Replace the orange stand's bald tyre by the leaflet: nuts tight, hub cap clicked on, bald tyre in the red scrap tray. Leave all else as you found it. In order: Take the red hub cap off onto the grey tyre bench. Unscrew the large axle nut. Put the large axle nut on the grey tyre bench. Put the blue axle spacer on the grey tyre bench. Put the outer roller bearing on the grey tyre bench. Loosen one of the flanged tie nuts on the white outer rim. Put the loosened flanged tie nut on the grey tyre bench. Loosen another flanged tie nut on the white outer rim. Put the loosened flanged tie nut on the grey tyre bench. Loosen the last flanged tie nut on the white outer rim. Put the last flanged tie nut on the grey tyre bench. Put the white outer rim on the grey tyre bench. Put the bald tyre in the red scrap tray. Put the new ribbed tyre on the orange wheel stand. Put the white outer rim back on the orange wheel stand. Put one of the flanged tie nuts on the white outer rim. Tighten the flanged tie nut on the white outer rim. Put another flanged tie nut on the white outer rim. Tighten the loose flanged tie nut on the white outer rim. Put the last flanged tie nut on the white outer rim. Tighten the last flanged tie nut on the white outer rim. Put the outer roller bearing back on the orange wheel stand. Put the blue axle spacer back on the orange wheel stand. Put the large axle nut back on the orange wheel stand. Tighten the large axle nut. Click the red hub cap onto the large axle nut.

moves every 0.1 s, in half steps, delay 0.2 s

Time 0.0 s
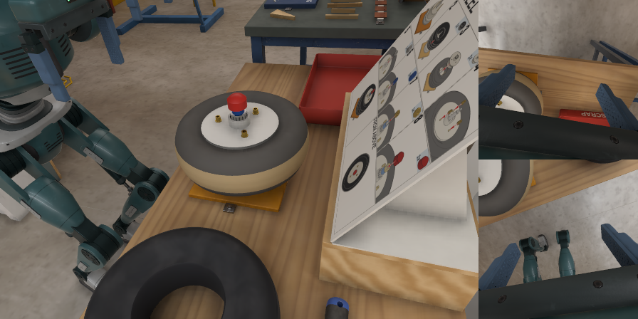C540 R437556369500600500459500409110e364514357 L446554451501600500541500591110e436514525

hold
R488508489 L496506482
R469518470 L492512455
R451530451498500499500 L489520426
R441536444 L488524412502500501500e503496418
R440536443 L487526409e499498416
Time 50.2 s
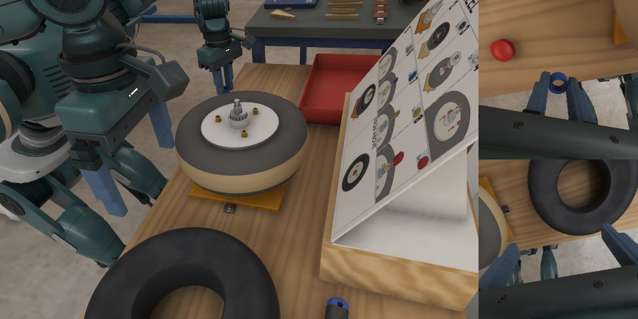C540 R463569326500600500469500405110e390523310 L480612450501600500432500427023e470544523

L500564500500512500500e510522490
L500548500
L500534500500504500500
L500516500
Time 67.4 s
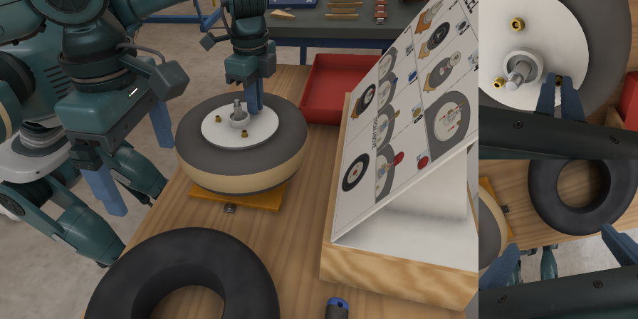C540 R463569326500600500469500405110e390523310 L499594400500600500556500583009e482545473

L500500500500454500500
L500500500500408500500e496484498
L500500500500386500500
L500500500500384500500
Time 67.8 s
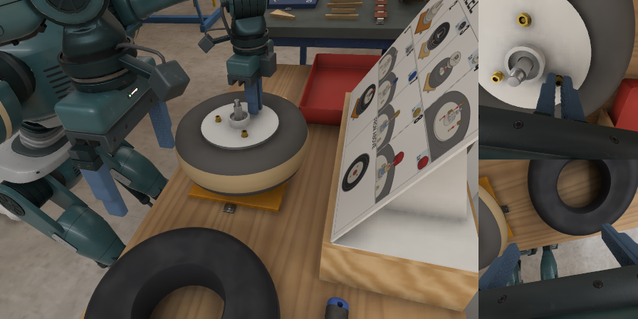C540 R463569326500600500469500405110e390523310 L499594400501600500537500593009e482545473

L500500500502384501500
L500500500502384501500
L500500500500384500500
L500500500500384500500
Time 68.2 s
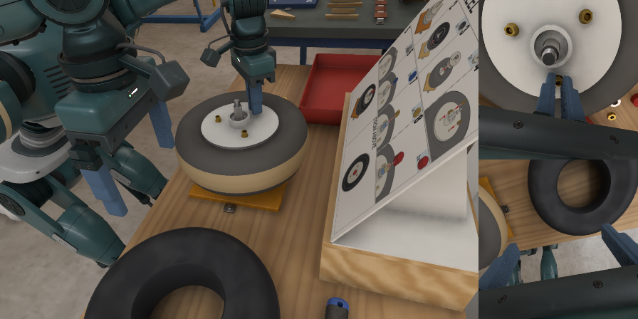C540 R463569326500600500469500405110e390523310 L499594400500600500447500585009e481542473

L500500500500382500500e496484500
L500500500500382500500
L500500500500384500500
L500500500500384500500
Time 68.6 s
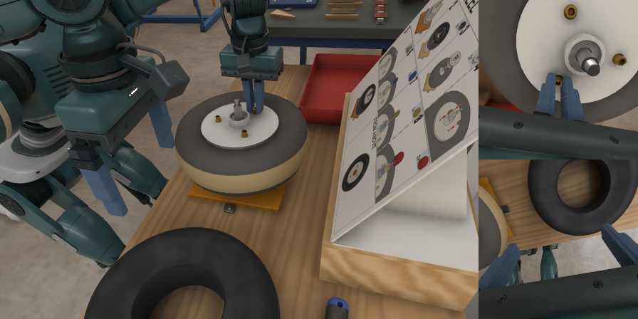C540 R463569326500600500469500405110e390523310 L499594400500600500401500517009e480539473

L500500500500384500500e492480498
L500500500500384500500
L500500500500384500500
L500500500500384500500
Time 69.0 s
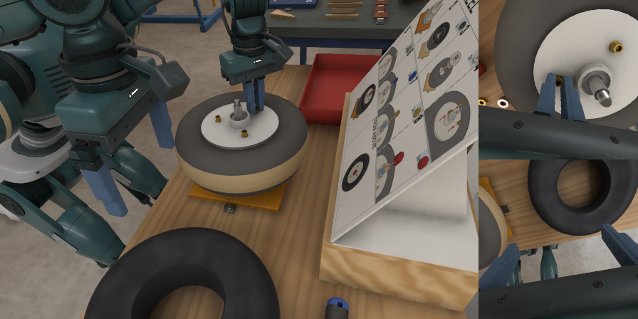C540 R463569326500600500469500405110e390523310 L499594400500600500421500438009e478535473

L500500500500384500500
L500500500500384500500
L500502500500384500500e489476494
L500502500500384500500
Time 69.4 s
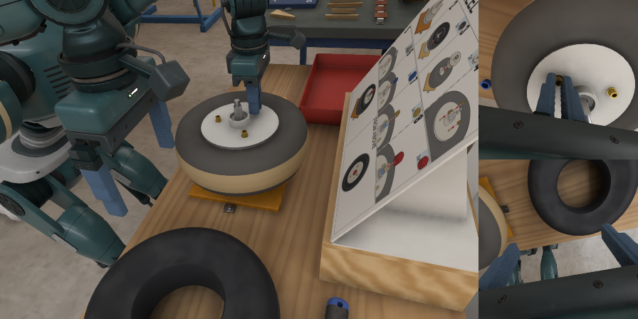C540 R463569326500600500469500405110e390523310 L499594400501600500482500402009e477533472

L500502500500384500500
L500502500500384500500
L500502500500382500500
L500502500500390500510
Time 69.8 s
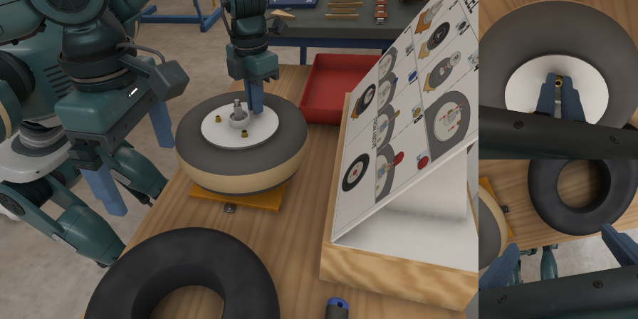C540 R463569326500600500469500405110e390523310 L499594400501600500561499421009e475528471

L500502500500430500509
L502500501500478500500
L500498500500520500500
L500498500500548500500
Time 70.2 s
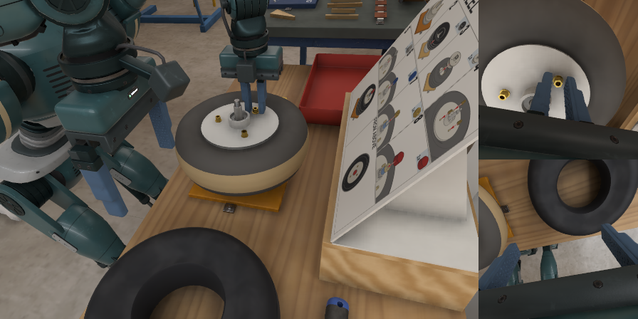C540 R463569326500600500469500405110e390523310 L499594400501600500596499471018e473525469

L500500500500578500500
L500500500500602500500
L500500500500614500500e509516505
L500500500500616500500
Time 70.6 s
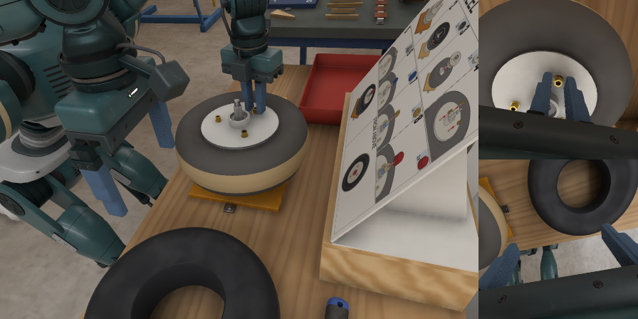C540 R463569326500600500469500405110e390523310 L499594400501600500569499428018e475528471

L500500500500618500500
L500500500500616500500
L500500500500616500500
L500500500500616500500
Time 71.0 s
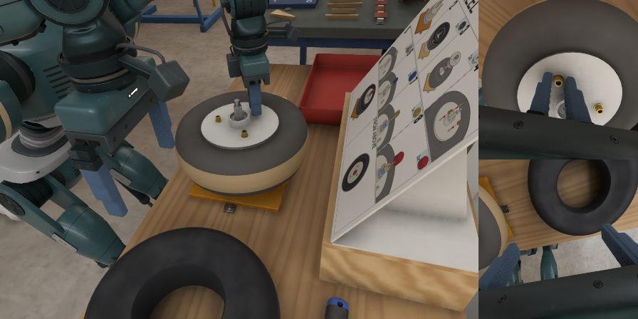C540 R463569326500600500469500405110e390523310 L499594400501600500502500400018e476531472

L500500500500616500500
L500500500500616500500e505512503
L500502500500616500500
L500500500500618500500
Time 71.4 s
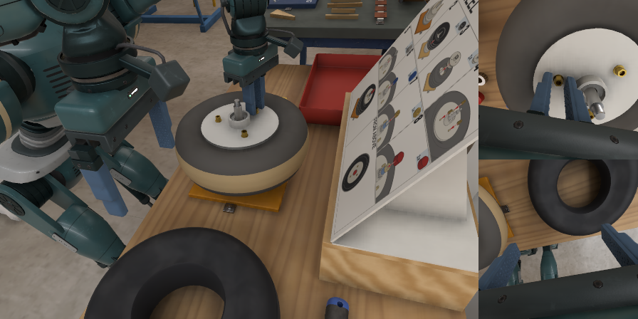C540 R463569326500600500469500405110e390523310 L499594400500600500421500439018e479536473

L500500500500618500500
L500500500500616500500
L500500500500616500500
L500500500500616500500
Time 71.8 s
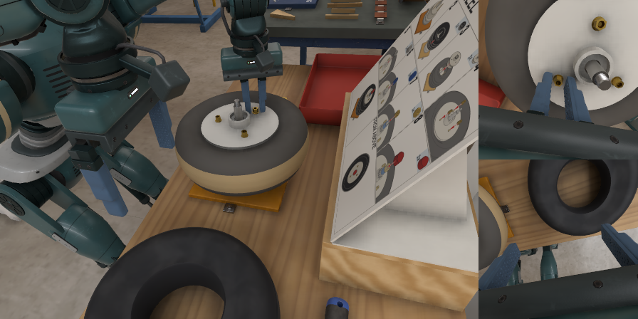C540 R463569326500600500469500405110e390523310 L499594400501600500400501508018e480538473

L500500500500616500500e502508501
L500500500500616500500
L500500500500616500500
L500500500500616500500
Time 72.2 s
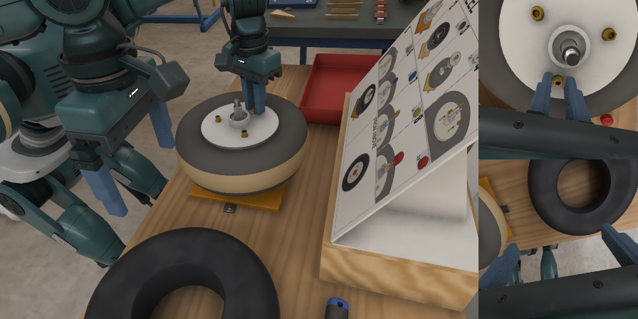C540 R463569326500600500469500405110e390523310 L499594400501600500439500579018e481541473

L500500500500616500500
L500502500500616500500
L501500498500616500500e501506498
L500500500500608500482
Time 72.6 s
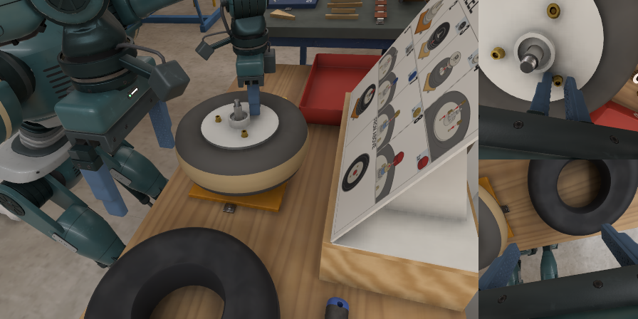C540 R463569326500600500469500405110e390523310 L499594400501600500518500598018e481544473

L500500500500572500500
L500500500
L500500500
L500500500501500498500
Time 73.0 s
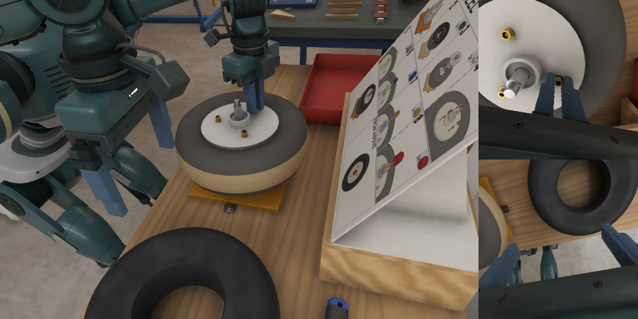C540 R463569326500600500469500405110e390523310 L499594400500600500572500569010e482546473

hold
hold
hold
hold
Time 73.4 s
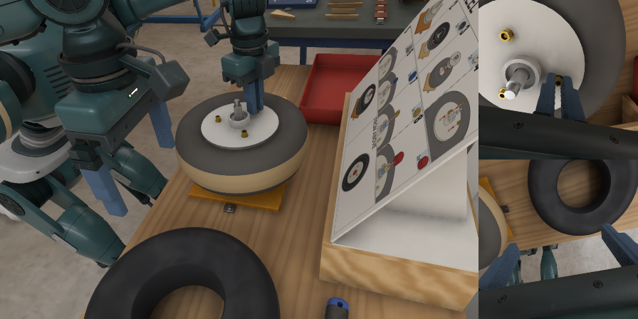C540 R463569326500600500469500405110e390523310 L499594400501600500572499569009e482546473

L500500500500454500500
L500500500500408500500
L500500500500386500500
L500500500500384500500
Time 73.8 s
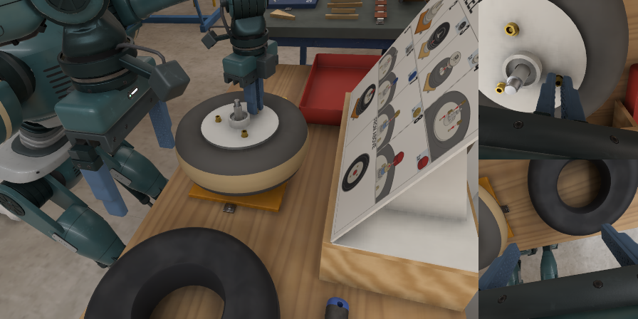C540 R463569326500600500469500405110e390523310 L499594400501600500556500583009e482545473

L500500500500384500500e496484500
L500500500500384500500
L500500500500384500500
L500500500500382500500
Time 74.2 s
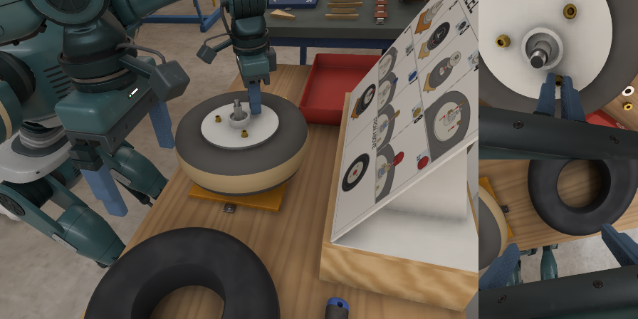C540 R463569326500600500469500405110e390523310 L499594400501600500477500597009e481543473

L500500500500384500500
L500500500500384500500
L500500500500384500500e495482502
L500500500500384500500
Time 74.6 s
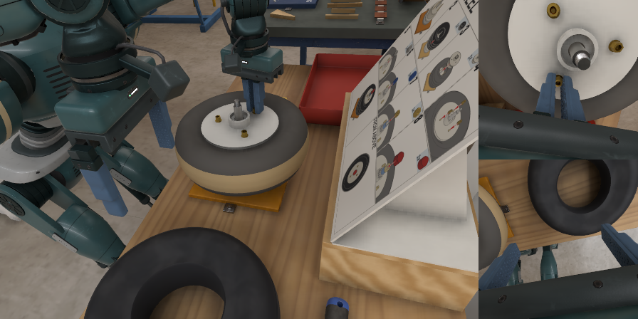C540 R463569326500600500469500405110e390523310 L499594400500600500412500548009e480541473

L500500500500382500500
L500500500500382500500
L500500500500384500500
L500500500500384500500e492480498
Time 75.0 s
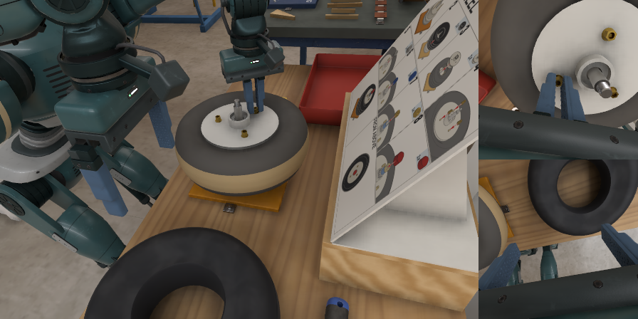C540 R463569326500600500469500405110e390523310 L499594400500600500406500466009e479537473

L500500500500384500500
L500500500500384500500
L500500500500384500500
L500500500500384500500
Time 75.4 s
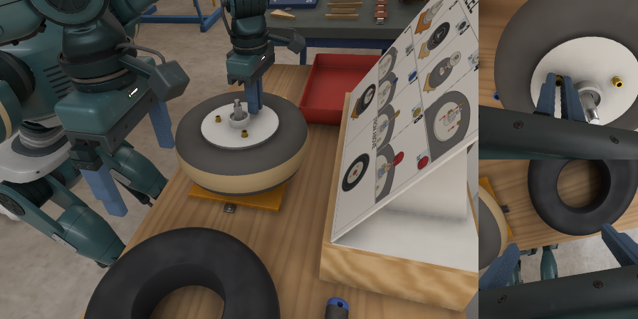C540 R463569326500600500469500405110e390523310 L499594400500600500461500408009e478534472

L500500500500384500500
L500500500500382500500e486474493
L500500500500382500500
L500500500500392500510
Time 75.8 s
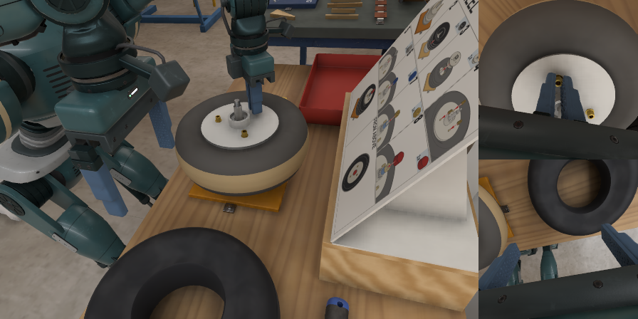C540 R463569326500600500469500405110e390523310 L499594400500600500543500410009e476530471

L500500500500432500509
L500500500500478500500
L500500500500518500500
L502500501500548500500
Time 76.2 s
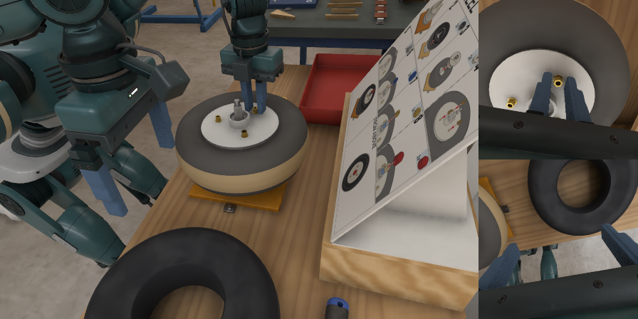C540 R463569326500600500469500405110e390523310 L499594400501600500587499450018e474526470

L500500500500580500500
L500500500500602500500
L500500500500612500500
L500500500500616500500
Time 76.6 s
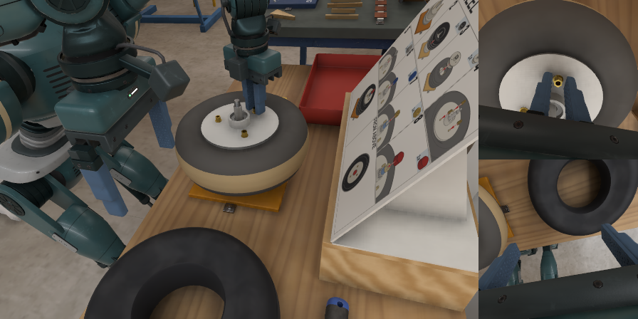C540 R463569326500600500469500405110e390523310 L499594400500600500560499420018e475528471

L500500500500618500500
L500500500500616500500e507514504
L500500500500616500500
L500500500500616500500
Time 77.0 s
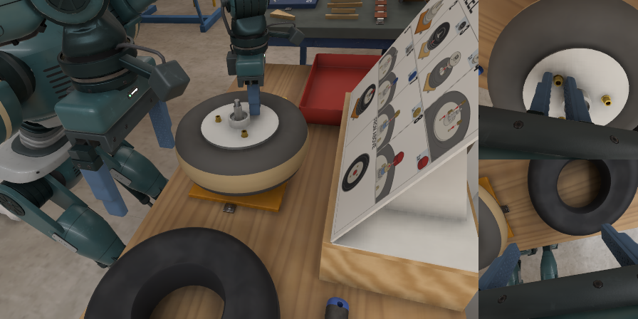C540 R463569326500600500469500405110e390523310 L499594400500600500481500402018e477533472

L500500500500616500500
L500500500500616500500
L500500500500616500500
L500502500500618500500e504512502
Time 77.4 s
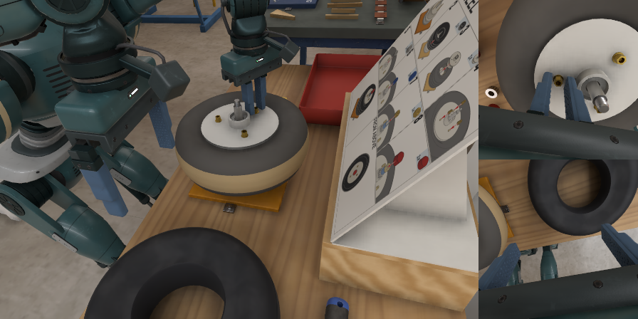C540 R463569326500600500469500405110e390523310 L499594400500600500410500457018e479537473

L500500500500616500500
L500500500500616500500
L500500500500616500500
L500500500500616500500
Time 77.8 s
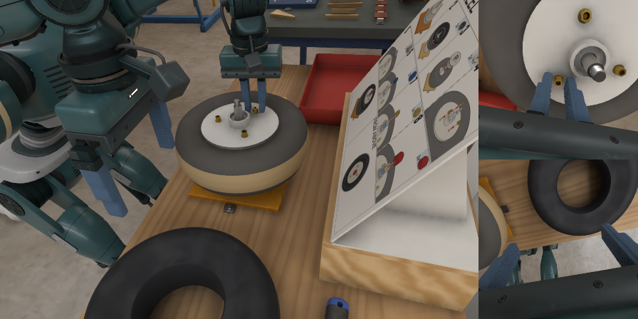C540 R463569326500600500469500405110e390523310 L499594400501600500404501529018e480539473

L500500500500616500500
L500500500500616500500e503508499
L500500500500616500500
L500500500500616500500
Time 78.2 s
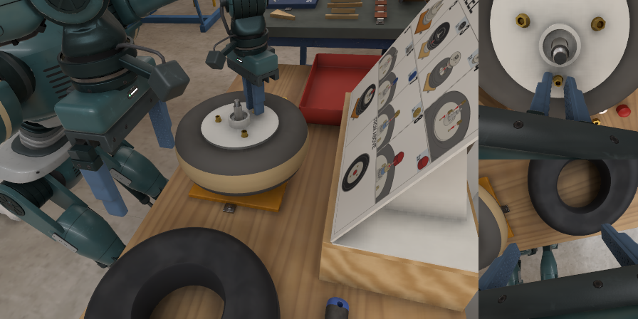C540 R463569326500600500469500405110e390523310 L499594400501600500467500594018e481543473

L500502500502616501500
L500500500500616500500
L498500499500618500500
L500500500500608500482e500502500
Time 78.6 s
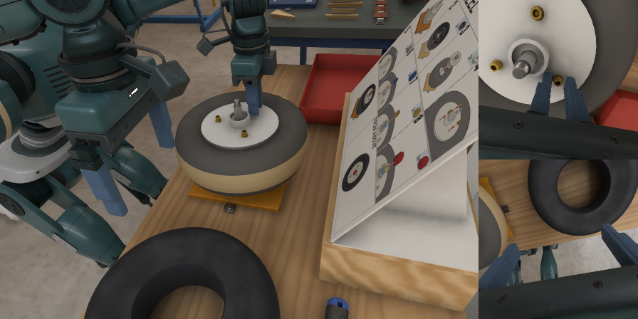C540 R463569326500600500469500405110e390523310 L499594400501600500548500588018e482545473

L500500500500570500500
L500498500500528500500
L500500500500506500500
hold
